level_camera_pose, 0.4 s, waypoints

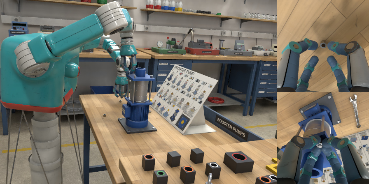R -26 230 1173, 14 99 -7, 77 -7 64, 7, tips 0 -14 123, 7 0 120, 0 6 120, -11 0 123. L -78 453 1497, 0 100 0, 27 0 -96, 28, tips 0 20 123, 21 0 123, 0 -21 123, -21 0 123. Base. Camera 498, 2 27 96, 100 -7 0
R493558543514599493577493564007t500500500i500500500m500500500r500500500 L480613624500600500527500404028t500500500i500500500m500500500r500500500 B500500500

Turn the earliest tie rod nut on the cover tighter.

R493558543514599494596488526000t499529479i479495486m497477482r536496468 L480613624500600500527500404027m500500499
